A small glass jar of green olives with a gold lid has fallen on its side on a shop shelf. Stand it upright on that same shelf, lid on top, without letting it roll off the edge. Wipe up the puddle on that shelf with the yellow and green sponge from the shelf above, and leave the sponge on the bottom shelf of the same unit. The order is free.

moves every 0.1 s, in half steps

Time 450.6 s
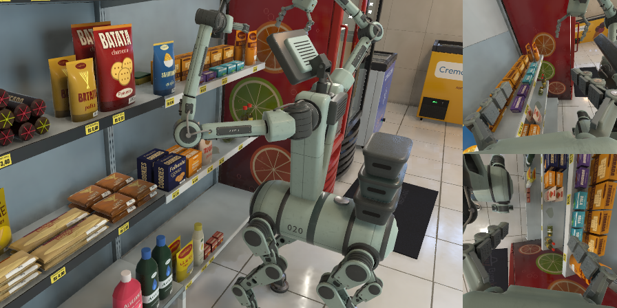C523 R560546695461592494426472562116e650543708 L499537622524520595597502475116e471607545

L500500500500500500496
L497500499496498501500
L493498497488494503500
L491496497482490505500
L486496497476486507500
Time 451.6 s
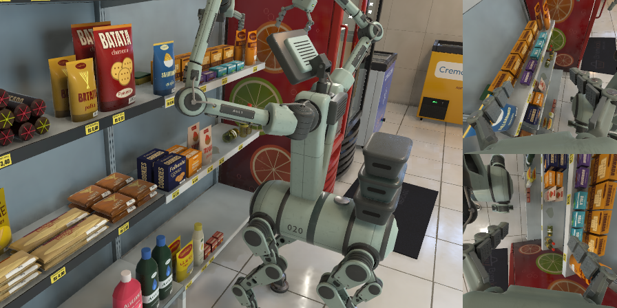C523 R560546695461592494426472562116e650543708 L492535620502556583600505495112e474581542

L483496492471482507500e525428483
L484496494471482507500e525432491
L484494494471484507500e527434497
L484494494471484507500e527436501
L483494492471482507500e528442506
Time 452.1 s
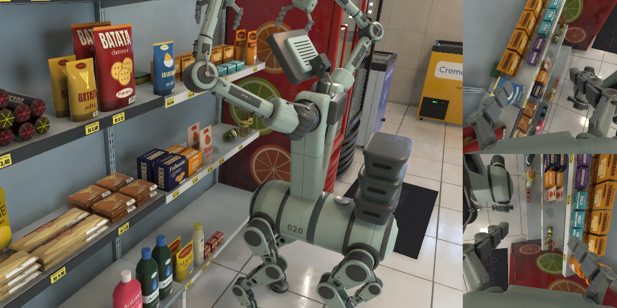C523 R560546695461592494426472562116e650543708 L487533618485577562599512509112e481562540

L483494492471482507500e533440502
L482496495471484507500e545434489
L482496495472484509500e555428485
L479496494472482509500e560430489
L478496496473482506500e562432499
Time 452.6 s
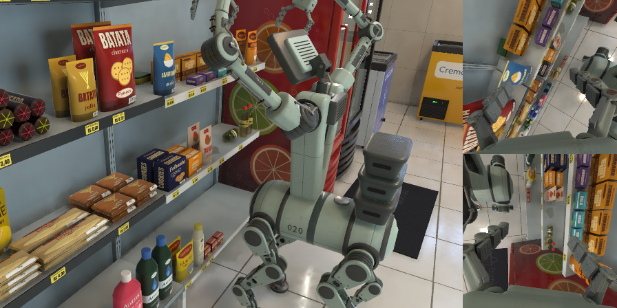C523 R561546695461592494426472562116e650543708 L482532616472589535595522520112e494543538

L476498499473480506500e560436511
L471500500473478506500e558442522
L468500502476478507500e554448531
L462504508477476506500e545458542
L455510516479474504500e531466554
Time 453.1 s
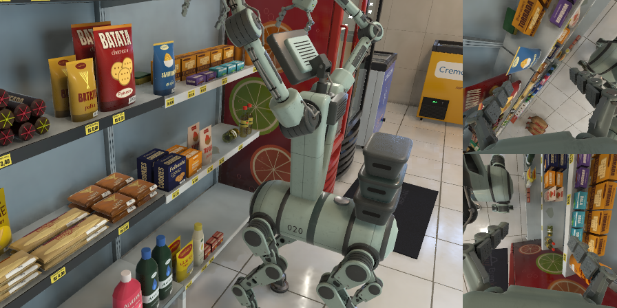C523 R561546695461592494426472562116e650543708 L473533617464593505589532533112e509528546

L443516523486472504500e514480558
L436522531495472503500
L430532539504472499500
L427538549513474498500
L426540552519476499500
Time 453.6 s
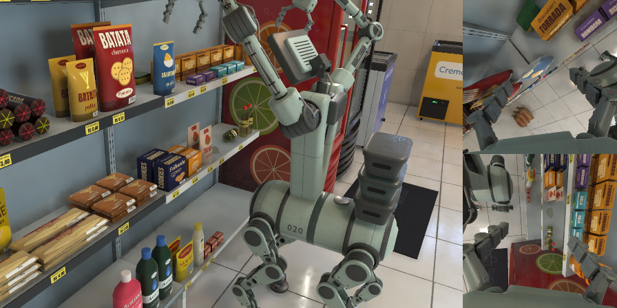C523 R560546695461592494426472562116e650543708 L454540627465594497577531556112e507528562

L429540552523476502500
L431540551524478501500
L432540550524480501500
L434544549523478502500
L438546544522478500500
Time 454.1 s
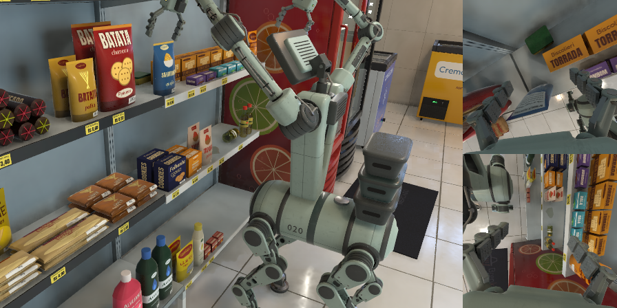C523 R561546695461592494426472562116e650543708 L435552641465593509562516577112e498535572

L443548541520478501500
L448550537519480504500e481520508
L451554535518480505500
L453554531517480503500
L458552528514482503500
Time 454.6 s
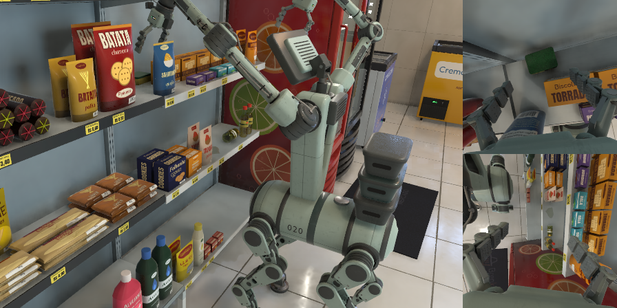C523 R560546695461592494426472562116e650543708 L421566650460590516545504589112e493542576

L464542522512484504500
L478526514508490502500
L492512506504496499500
hold
hold
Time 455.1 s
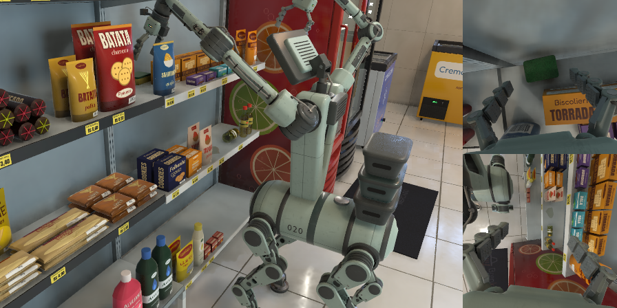C523 R561546695461592494426472562116e650543708 L417571653458589518539500592112e490545577

L494518502
L486538504
L480552506
L479556509
L484548508
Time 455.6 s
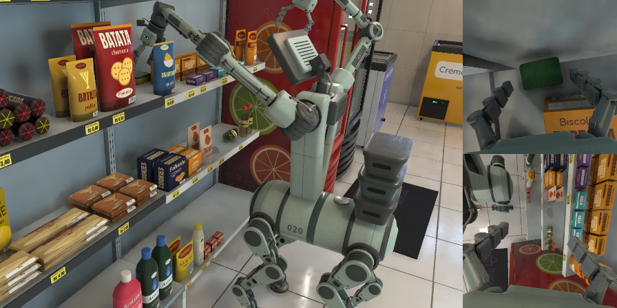C523 R560546695461592494426472562116e650543708 L413583654459589517539500592112e487549577

L489540505
L491532504501498502500
L492530503
L497518502
hold
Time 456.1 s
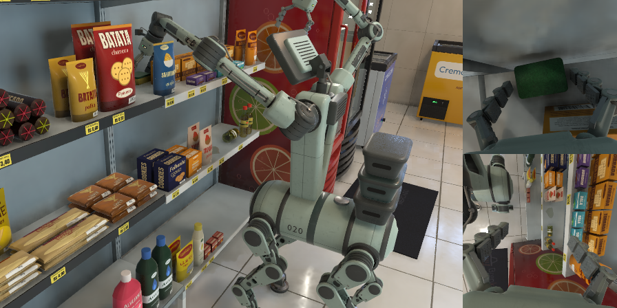C523 R560546695461592494426472562116e650543708 L411590655458589517538500592112e485552576

L500498500
L500498500500500500464
hold
hold
hold
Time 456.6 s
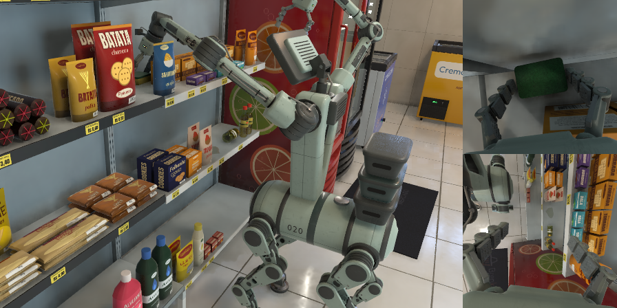C523 R561546695461592494426472562116e650543708 L411590655458589517538500593095e485552576

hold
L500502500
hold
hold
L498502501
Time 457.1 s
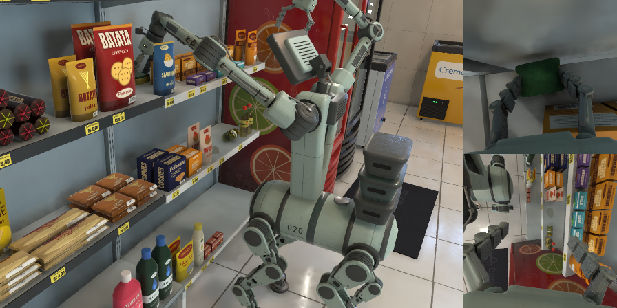C523 R561546695461592494426472562116e650543708 L411589655457589518538500593077e485552576

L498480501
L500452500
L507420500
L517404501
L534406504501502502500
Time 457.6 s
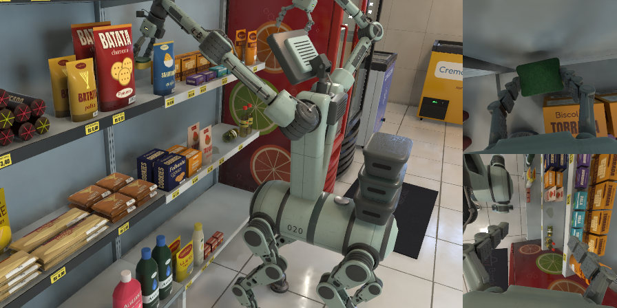C523 R561546695461592494426472562116e650543708 L413573655458589518538500592081e489548582

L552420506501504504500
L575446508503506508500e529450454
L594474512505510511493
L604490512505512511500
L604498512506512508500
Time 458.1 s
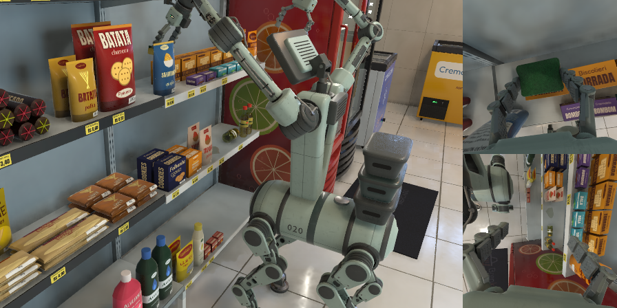C523 R561546695461592494426473562116e650543708 L438560658451584525546500589081e497536569

L604502508506512508500
L605508502506512508500
L603514496504510507500e527480451
L603520492505508504500e528482455
L602524490504508502500e526486459
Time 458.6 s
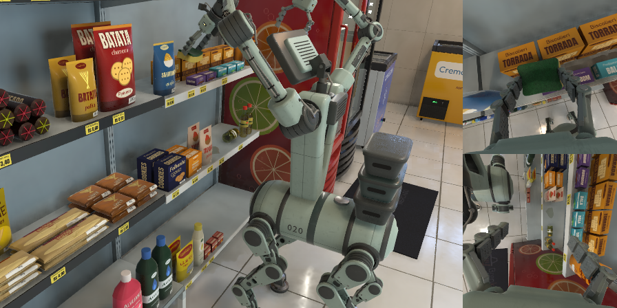C523 R561546695461592494426473562116e650543708 L467563657447578534554500584075e504530554

L602526487502508503500e526486463
L601526486502508503500e523490470
L595526487502506503500e504500478
L577522489501506502500e491508489
L557516491501504502500e482512498
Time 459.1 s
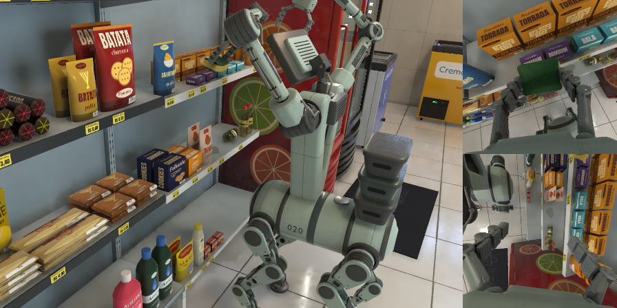C523 R561546695461592494426472562116e650543708 L492570654445574539559501581075e508528547

L531510496502502499500e484512501
hold
hold
hold
hold
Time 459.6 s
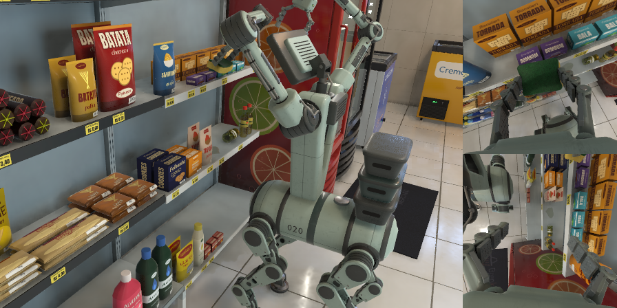C523 R561546695461592494426472562116e650543708 L494570654446574540559500580075e506530547

R500506500 L500506500
R500516500e500516500 L500516500e498516501
R500526500e499528498 L500526500e500530500
R500536500e499538498 L498536501e501538502
R500544500e501542502 L500544500e500540500
